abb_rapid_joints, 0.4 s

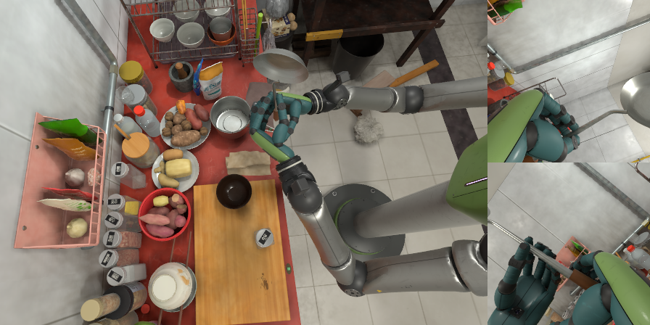R joints 41 -2 -39 87 49 -19 67, 600 204 359, -2 99 11, 99 0 16, 71, tips 15 1 124, 21 88 125, 4 87 125, -13 88 122, -27 90 109. L joints 29 28 -4 113 61 -34 89, 608 183 448, 32 -89 33, -95 -32 6, 2, tips 16 -36 124, 22 -53 126, 4 -53 124, -12 -52 122, -27 -50 109. Camera 483 475 970, 19 -25 -95, -85 -52 -3
T_ROB_R: MoveAbsJ [41.4,-2.3,-39.5,86.6,48.7,-19.3,67.0], vmax, fine, tool0;
T_ROB_R: g_MoveTo 71.3;
T_ROB_R: Set_thumb [14.7,1.2,124.4];
T_ROB_R: Set_index [21.0,87.7,125.3];
T_ROB_R: Set_middle [4.2,87.4,124.6];
T_ROB_R: Set_ring [-12.5,87.9,121.5];
T_ROB_R: Set_little [-27.3,90.0,108.9];
T_ROB_L: MoveAbsJ [28.6,27.8,-4.0,112.8,60.8,-34.0,89.2], vmax, fine, tool0;
T_ROB_L: g_MoveTo 2.3;
T_ROB_L: Set_thumb [15.5,-35.5,124.1];
T_ROB_L: Set_index [21.9,-52.5,125.9];
T_ROB_L: Set_middle [4.1,-53.2,124.0];
T_ROB_L: Set_ring [-12.2,-52.1,121.9];
T_ROB_L: Set_little [-27.4,-50.1,109.3];

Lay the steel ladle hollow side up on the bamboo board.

T_ROB_R: MoveAbsJ [44.7,13.8,-46.5,91.1,61.9,-12.0,68.0], vmax, fine, tool0;
T_ROB_R: g_MoveTo 72.1;
T_ROB_R: Set_thumb [15.0,3.0,124.5];
T_ROB_R: Set_index [20.9,89.5,124.8];
T_ROB_R: Set_middle [4.2,90.3,125.4];
T_ROB_R: Set_ring [-12.4,90.2,122.0];
T_ROB_R: Set_little [-27.2,91.6,108.4];
T_ROB_L: MoveAbsJ [26.6,34.8,-0.6,112.4,69.6,-34.3,85.5], vmax, fine, tool0;
T_ROB_L: g_MoveTo 0.0;
T_ROB_L: Set_thumb [17.1,-52.5,118.4];
T_ROB_L: Set_index [20.3,-41.2,121.4];
T_ROB_L: Set_middle [4.2,-51.4,123.1];
T_ROB_L: Set_ring [-12.6,-50.1,121.1];
T_ROB_L: Set_little [-27.3,-50.1,109.3];
